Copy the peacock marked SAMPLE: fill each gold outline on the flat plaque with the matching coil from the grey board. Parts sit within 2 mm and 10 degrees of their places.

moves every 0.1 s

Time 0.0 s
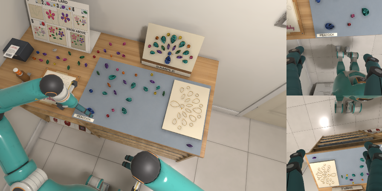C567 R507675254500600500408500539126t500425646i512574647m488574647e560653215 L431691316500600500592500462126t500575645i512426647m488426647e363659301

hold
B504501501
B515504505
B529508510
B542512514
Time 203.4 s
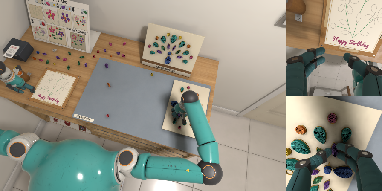C567 R558741326500600500400500504011t500486646i512513647m488513647e568682252 L349724353500600500599500486040t500529645i512472647m488472647e301685300

Rm500502500
Ri500502500
hold
R500499500
R500497500
R500495500
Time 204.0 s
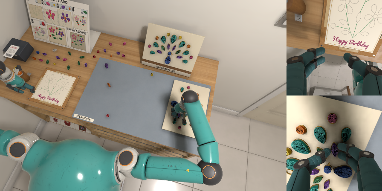C567 R558741326500600500400500504015t500483646i512516647m488515647e568682252 L349724353500600500599500486040t500529645i512472647m488472647e301685300

R500491500
R500489500
R500492500
hold
hold
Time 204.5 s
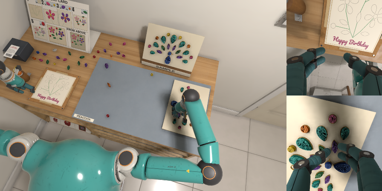C567 R558737326500600500400500504015t500483646i512516647m488515647e568681252 L349724353500600500599500486040t500529645i512472647m488472647e301685300

hold
R496497507500501500500t500495500i500504500m500505500
R491494516500502500500
R485494528500503500500
R481497538500504500500
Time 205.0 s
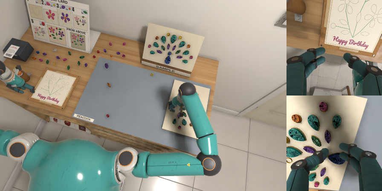C567 R553735335500600500400500508023t500479646i512519647m488519647e569683260 L349724353500600500599500486040t500529645i512472647m488472647e301685300

R476499547500505500500
R472500553500505500500
R470500556500505500500e488511564
R470500556500505500500
R470500556501505500500
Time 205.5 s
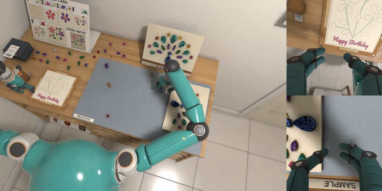C567 R538735364500600499402500517024t500479646i512520647m488520647e565690293 L349724353500600500599500486040t500529645i512472647m488472647e301684300

R471501555501505500500
R472500552501505500500
R474501548500505500500
R478503541500505500500e467498535
R483505532501504500500e474500526
